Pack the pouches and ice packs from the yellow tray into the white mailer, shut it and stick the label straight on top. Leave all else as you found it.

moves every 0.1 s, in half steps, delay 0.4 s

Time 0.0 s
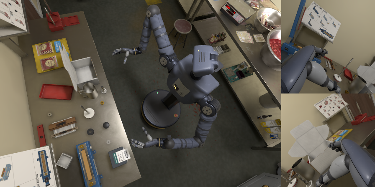C569 R488759418442525423419483556096t515488623i521606624m504606625r487607622l472604602e546680462 L528747265426517565567529569096t515512623i521394624m504394625r487393622l472396602e652783254

hold
R490504492502502500500
R472510477504504500500
R453516459508506502500
R439518443510508504500
R440516427510506508500
R446512415510502510500
R458506407508496512500
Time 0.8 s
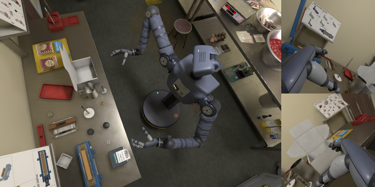C569 R482761414440527425420481557096t515488623i521606624m504606625r487607622l472604602e544684463 L528747265426517565567529569096t515512623i521394624m504394625r487393622l472396602e652783254

R470498403506492514500
R484492400504488516500
R496488400504484518500
R504488400502484520500
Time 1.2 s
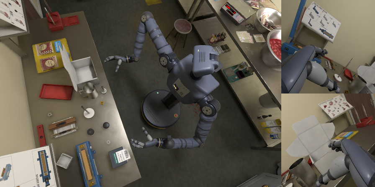C569 R470764397437528427422472556096t515488623i521606624m504606625r487607622l472604602e536701465 L528747265426517565567529569096t515512623i521394624m504394625r487393622l472396602e652783254

R512490398502488518500
R522500400504494514500
R532508403508502508500
R542520413512512502500
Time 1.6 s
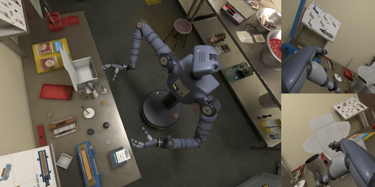C569 R468762375442522422422460547096t515488623i521606624m504606625r487607622l472604602e529719464 L528747265426517565567529569096t515512623i521394624m504394625r487393622l472396602e652783254

R548532425514522496500
R547536441514528492500
R543536459512530490500
R535532473510526492500
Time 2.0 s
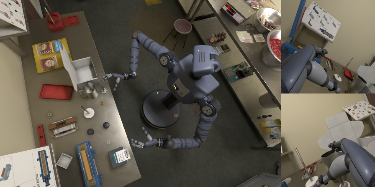C569 R474763355439523424425453546096t515488623i521606624m504606625r487607622l472604602e524742455 L528747265426517565567529569096t515512623i521394624m504394625r487393622l472396602e652783254

R526526483506520496500e503552444
R516516490502512498500
hold
hold
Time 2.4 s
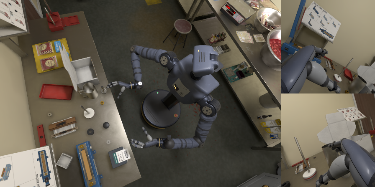C569 R482771345427533440432452556096t515488623i521606624m504606625r487607622l472604602e523764438 L528747265426517565567529569096t515512623i521394624m504394625r487393622l472396602e652783254

hold
hold
R500494500 L500494500
R500482500e500484498 L500482500e500484500
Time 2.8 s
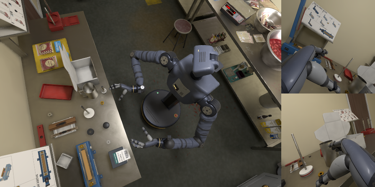C569 R484773344424534445435452560096t515488623i521606624m504606625r487607622l472604602e523768434 L528747265426517565567529569096t515512623i521394624m504394625r487393622l472396602e652783254

R500466500e500466498 L500466500e500466500
R500452502e500456498 L502452500e500456500
R502448502e498456498 L502448500e496456498
R500454500e498458498 L500452500e498458500
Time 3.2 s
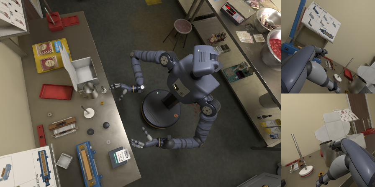C569 R484772344424534445435452559096t515488623i521606624m504606625r487607622l472604602e523767434 L528746265426517565567529569096t515512623i521394624m504394625r487393622l472396602e651782254

R500458500e500460498 L500458500e500458500
R500460500e500460498 L500460500e500460500
R500460500e500460498 L500460500e500460500
R500460500e500460498 L500460500e500460502
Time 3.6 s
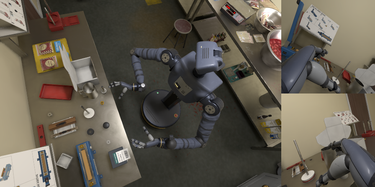C569 R484761344424534445435452560096t515488623i521606624m504606625r487607622l472604602e522757434 L528735265426517565567529569096t515512623i521394624m504394625r487393622l472396602e651773254

R500468500e502462498 L500468500e504460502
R500484500e502476498 L500484500e506472502
hold
hold
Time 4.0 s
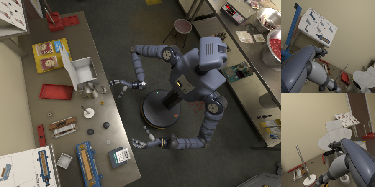C569 R484753344424534445435452559096t515488623i521606624m504606625r487607622l472604602e522749434 L528727265426517565567529569096t515512623i521394624m504394625r487393622l472396602e651764254

hold
hold
hold
B500500503
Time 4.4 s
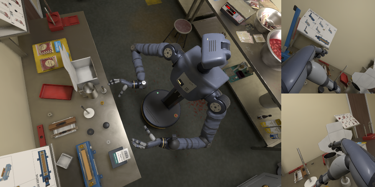C569 R484751344424534445435453559096t515488623i521606624m504606625r487607622l472604602e523746434 L528725265426517565567529569096t515512623i521394624m504394625r487393622l472396602e652760254

B500500508
B500500515
B500500522
B500500530
R502500498 L502500498 B500500536
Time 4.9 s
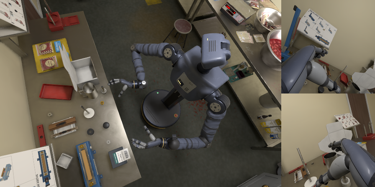C569 R484751343424534444435453559096t515488623i521606624m504606625r487607622l472604602e522746433 L529725264425517565566529569096t515512623i521394624m504394625r487393622l472396602e653761255

B500500542
L502500500 B500500548
L502500500 B500500554
B500500559
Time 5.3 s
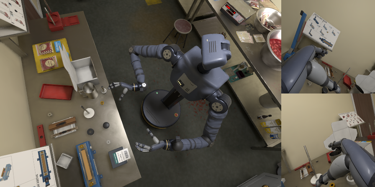C569 R486751333429534439431453554096t515488623i521606624m504606625r487607622l472604602e517746424 L536725257421517559561529574096t515512623i521394624m504394625r487393622l472396602e662760257

R502498498 B500500563
B500500568
L502500500 B500500572
B500500576
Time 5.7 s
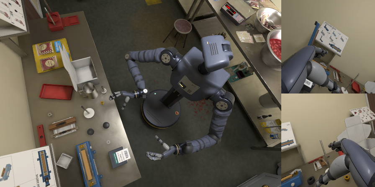C569 R492751312438534429423453543096t515488623i521606624m504606625r487607622l472604602e509746406 L553725245413517547550529582096t515512623i521394624m504394625r487393622l472396602e678760263

L502498500 B500500579
B500500582
B500500584
B500500585
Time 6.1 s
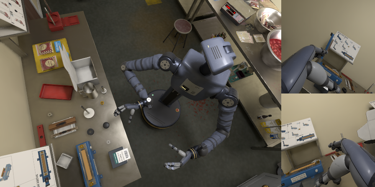C569 R506751285454534418416453527096t515488623i521606624m504606625r487607622l472604602e503746379 L579725232405517528532529590096t515512623i521394624m504394625r487393622l472396602e698760276

B500500586
R500500500 B500500587
B500500587
B500500586
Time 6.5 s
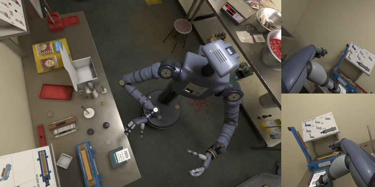C569 R529751258476534409412453506096t515488623i521606624m504606625r487607622l472604602e503746348 L613725224401517504509529595096t515512623i521394624m504394625r487393622l472396602e718760296

B500500584
B500500582
B500500580
B501500577
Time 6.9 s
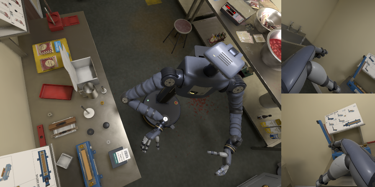C569 R559751236499534406414452483096t515488623i521606624m504606625r487607622l472604602e511746317 L649725224404517479485529594096t515512623i521394624m504394625r487393622l472396602e732760321

B501500574
B500500569
B499500565
B500500560
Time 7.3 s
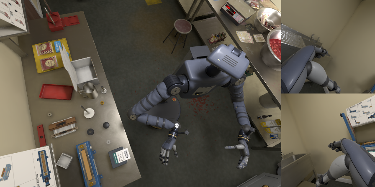C569 R592751223522534409420452463096t515488623i521606624m504606625r487607622l472604602e526746290 L682725234411517457462529588096t515512623i521394624m504394625r487393622l472396602e740760347

B500500555
R498500500 B500500549
L498500498 B500500543
B500500537
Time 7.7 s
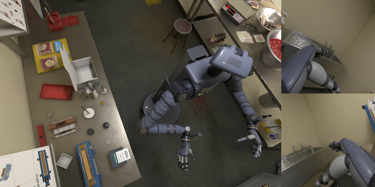C569 R621751218540534415429452448096t515488623i521606624m504606625r487607622l472604602e542746272 L708725247422517440445529578096t515512623i521394624m504394625r487393622l472396602e741760369

L498500500 B500500530
B500500524
R498500500 L498500498 B500500517
B500500510
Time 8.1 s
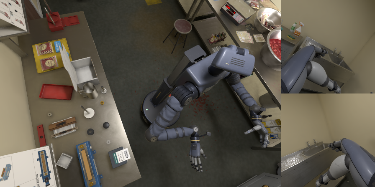C569 R642751219552534421437452438096t515488623i521606624m504606625r487607622l472604602e555746261 L723725259431517429435529570096t515512623i521394624m504394625r487393622l472396602e739760384

hold
R498500500 B496500500
B490500499
B484500500
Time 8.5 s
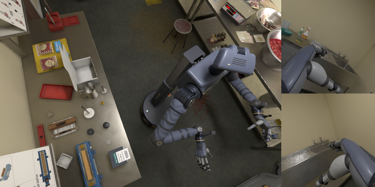C569 R651751220557534425442452434096t515488623i521606624m504606625r487607622l472604602e561746257 L730725266436517425430529566096t515512623i521394624m504394625r487393622l472396602e738760389

R496496504 B479500500
B473500500
B467500499
B461500500
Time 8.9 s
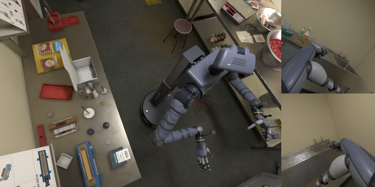C569 R650751222557534425442453434096t515488623i521606624m504606625r487607622l472604602e558746260 L728725267436517425430529565096t515512623i521394624m504394625r487393622l472396602e735760392

B456500500
B451500500
B446500500
B442500500
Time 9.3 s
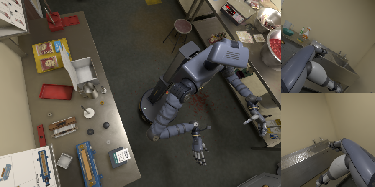C569 R642751232557534425442453434096t515488623i521606624m504606625r487607622l472604602e550746271 L721725277436517425430529565096t515512623i521394624m504394625r487393622l472396602e727760403

B439500500
B436500500
B432500500
B430500500
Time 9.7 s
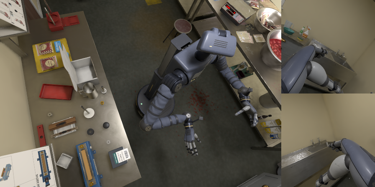C569 R629751249557534425442453434096t515488623i521606624m504606625r487607622l472604602e536746288 L707725294436517425430529565096t515512623i521394624m504394625r487393622l472396602e713760421

B428500500
B426500500
B425500500
B425500500
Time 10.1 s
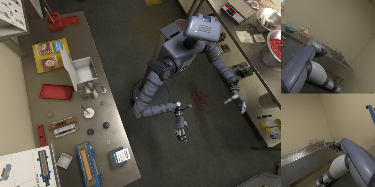C569 R611751271557534425442453434096t515488623i521606624m504606625r487607622l472604602e518746311 L690725316436517425430529565096t515512623i521394624m504394625r487393622l472396602e696760443

B425500500
B425500499
B426500499
B428500500
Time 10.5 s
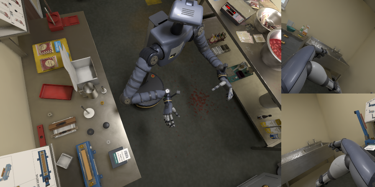C569 R592751296557534425442452434096t515488623i521606624m504606625r487607622l472604602e499746336 L670725342436517425430529565096t515512623i521394624m504394625r487393622l472396602e676761468

B430500500
B432500500
B435500500
B439500500
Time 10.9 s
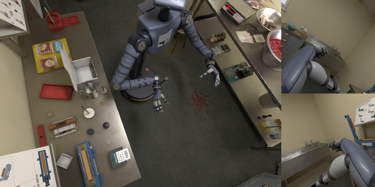C569 R572750321557534425442452434096t515488623i521606624m504606625r487607622l472604602e479746361 L651725367436517425430529565096t515512623i521394624m504394625r487393622l472396602e657761493

B443500500
B446500500
B451500500
B456500500
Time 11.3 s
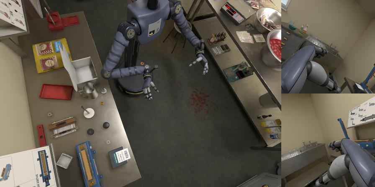C569 R554750344557534425442452434096t515488623i521606624m504606625r487607622l472604602e462746383 L633724389436517425430529565096t515512623i521394624m504394625r487393622l472396602e639761515

B461500500
B466500500
B472500500
B478500500
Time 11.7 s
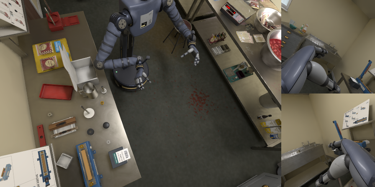C569 R541750361557534425442452434096t515488623i521606624m504606625r487607622l472604602e449746400 L619724407436517425430529565096t515512623i521394624m504394625r487393622l472396602e626761532

B484500500
B490500500
B496500499
B499500493
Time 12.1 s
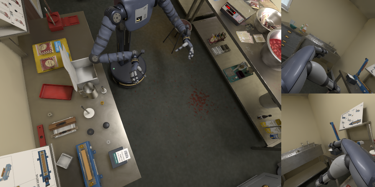C569 R532750372557534425442452434096t515488623i521606624m504606625r487607622l472604602e441746410 L611724418436517425430529565096t515512623i521394624m504394625r487393622l472396602e619761542

B500500482
R498500500500502500500 L498500498 B500500467
B499500454
R496500500 L494500498 B498500443
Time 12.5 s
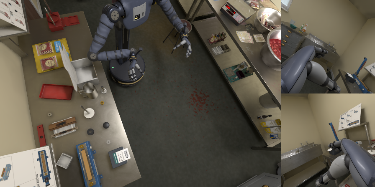C569 R530750375557534425441452434096t515488623i521606624m504606625r487607622l472604602e439746412 L609724420436517425430529566096t515512623i521394624m504394625r487393622l472396602e617761543

R496500500 L496500498 B498500435
B499500429
B499500425
B498500423
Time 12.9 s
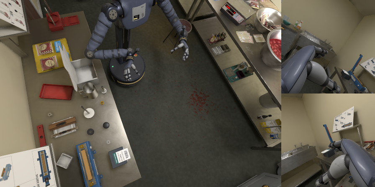C569 R514751374548534419434452441096t515488623i521606624m504606625r487607622l472604602e426746422 L597725410429517432438529573096t515512623i521394624m504394625r487393622l472396602e619761530

B498500424
R498500502 L498498502 B498500427
B498500433
B498500442
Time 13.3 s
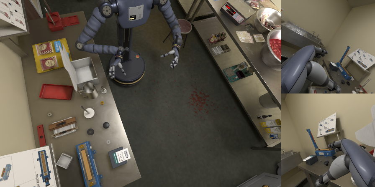C569 R483751376529534411423452457096t515488623i521606624m504606625r487607622l472604602e407746443 L572725394416517449455529584096t515512623i521394624m504394625r487393622l472396602e618761505

B499500452
R504498500 L504500500 B499500464
L504500500 B499500477
hold
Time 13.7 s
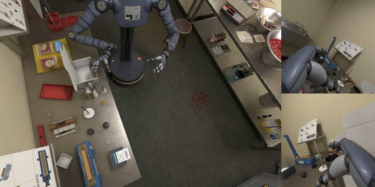C569 R453751385510534407416453473096t515488623i521606624m504606625r487607622l472604602e393746465 L543725384407517468473529592096t515512623i521394624m504394625r487393622l472396602e613761484

R504500498 L504500502
hold
hold
hold
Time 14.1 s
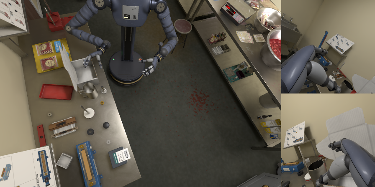C569 R440751391501534406414453482096t515488623i521606624m504606625r487607622l472604602e389746474 L530725382404517477482529594096t515512623i521394624m504394625r487393622l472396602e610761477

hold
R490508522496496498500t500504501i500496501m500496500r500496500l500497502
R479518544490492496500t500512501i500488501m500488500r500488500l500491505
R467526567486490494500t500511501i500493501m500488500r500488500
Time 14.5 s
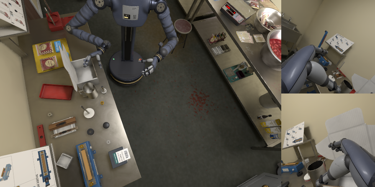C569 R441751391501534406414452482096t515488623i521606624m504606625r487607622l472604602e390746474 L531725382404517476482529594096t515512623i521394624m504394625r487393622l472396602e610761477

R458532579484488492500t500506500i500496500m500495500r500495500l500497502
R450534585484486490500t500501500r500498500l501498501
R448536585486484490500t500507501i500495500m500498500r500499500
R444534585490484490500t500501500i500498500
